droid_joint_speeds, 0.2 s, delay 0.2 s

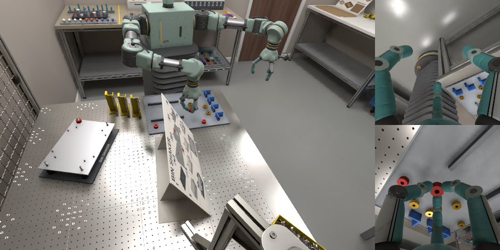R joints 90 17 -97 86 -120 99 34, 532 -44 69, 1 0 -100, -100 -8 -1, 18, tips 0 -18 145, 14 8 145, -15 8 145. L joints 88 63 -74 93 -138 131 -31, 487 425 178, 0 0 -100, 97 -23 0, 94, tips 0 55 146, 47 -27 147, -47 -27 147. Torso joints 322. Base. Camera 1303 -429 767, -65 32 -69, 38 92 6

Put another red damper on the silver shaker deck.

[0.20, 0.52, -0.05, 0.24, 0.10, 0.08, -0.33, 0.98, 0.000, 0.000, 0.000, 0.000, 0.000, 0.000, 0.000, 0.000, 0.000, 0.00, 0.00, 0.00, 0.00, 0.00, 0.00, 0.00, 0.34, 0.000, 0.000, 0.000, 0.000, 0.000, 0.000, 0.000, 0.000, 0.000, 0.000, 0.000, 0.000, 0.00]
